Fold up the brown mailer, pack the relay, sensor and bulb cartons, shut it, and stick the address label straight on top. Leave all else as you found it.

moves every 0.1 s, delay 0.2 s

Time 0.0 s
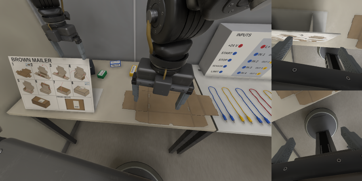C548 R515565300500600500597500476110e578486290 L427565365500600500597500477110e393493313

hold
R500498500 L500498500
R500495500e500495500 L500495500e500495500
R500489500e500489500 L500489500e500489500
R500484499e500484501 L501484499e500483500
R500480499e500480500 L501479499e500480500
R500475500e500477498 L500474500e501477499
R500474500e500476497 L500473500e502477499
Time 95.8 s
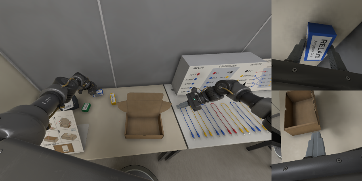C548 R570650351423564501501500600000e626581291 L412688415522593529468479592053e414592338

L499474499
L500458495
L500457493
L501474495e481474499
Le497491501
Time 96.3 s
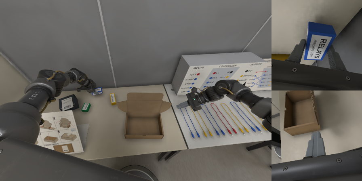C548 R569650351423564501501500600000e626580291 L411678414522593529468479592052e402580338

hold
hold
hold
hold
L499498499
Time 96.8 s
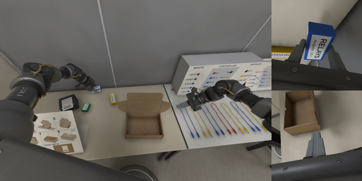C548 R569650351423564501501500600000e626581290 L412672413522593529468479593052e397573338

L498498499
hold
hold
hold
L511498479500497499500e476495489
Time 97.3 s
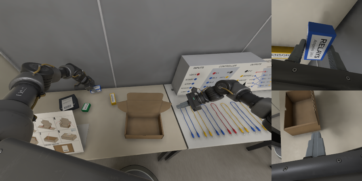C548 R569650351423564501501500600000e626581291 L411672413522593529468479592052e396573338

L522495458500495499500e456494477
L528491446500494499500
L530490442499493498500
L532491439499492498500
L533492439499492498500
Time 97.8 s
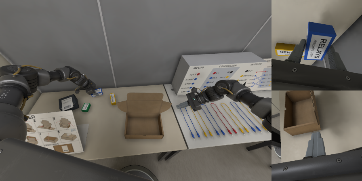C548 R569650351423564501501500600000e626580291 L418670399521593530462479590052e383570330

L533493439498492498500
L533493439498491498500
L535493441498485497500
L538494444497475496500e518503516
L536495453496469495500e533504526
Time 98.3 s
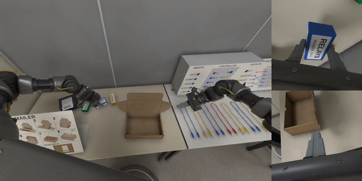C548 R569650351423564501501500600000e626580291 L435666368519593532449482584052e373569322

L532496465496467495500e542505531
L528498472496468496500e550507533
L528498474496469496500e561504535
L529498474496469496500e574498535
L532497474497469496500e585488536
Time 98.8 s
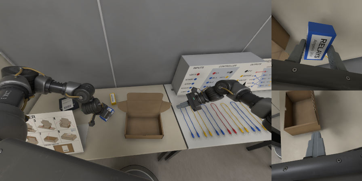C548 R569650351423564501501500600000e626581291 L451663345510594534413492548052e388572333

L541498481498475497500e597478530
L555499489498483499500e606474519
L565502496499491500500e598480508
L569504501499496500500e580492497
Re501497500 L556519502e553513492
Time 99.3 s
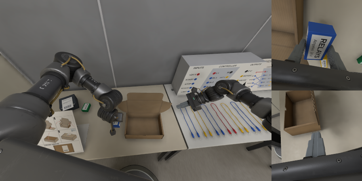C548 R570650351423564501501500600000e626581291 L471663334501595532400500504052e432566349

L538540502e527537489
L518550501e508547488
L505547500
L500533500
L499523500501500500510
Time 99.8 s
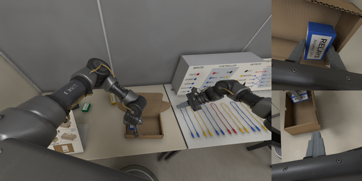C548 R569650351423564501501500600000e626580291 L496677335499595530400499501052e457576345

L500512500501500500504
hold
R500500500 L499502500
hold
L499500500
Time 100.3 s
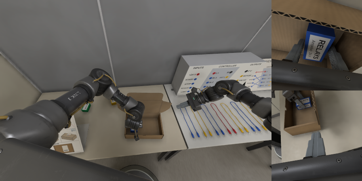C548 R569650351423564501501500600000e626580291 L497688335500595531400499501056e456584343

hold
hold
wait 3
L500500500
L501501501
hold
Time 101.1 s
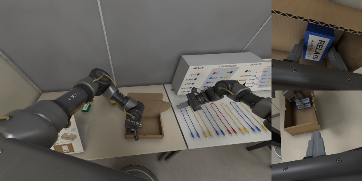C548 R570650351423564501501500600000e626580291 L496688335500595531400500501056e456584343

L500500500
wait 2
L499470499
L495443499e499458513
L477442497e486456514
L456459493e469467512
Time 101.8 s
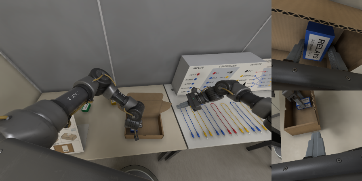C548 R570650351423564501501500600000e626580291 L496684335500595531400500501056e456582343

L438478491e453483508
L429491493500500500506e439492504
L428498502499498500500
L430498515499496501500
L437499531500494501500
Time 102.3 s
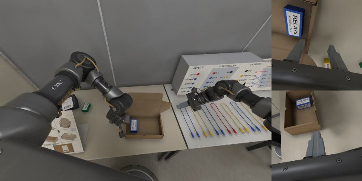C548 R569650351423564501501500600000e626580291 L474665332501595532400500501056e438567349

L446499545500493500510
L458499557500492500500e442486478
R500500500 L471498564500492500500e470487487
L490498568500492500500e498490501
L504499570501492500500e518495510
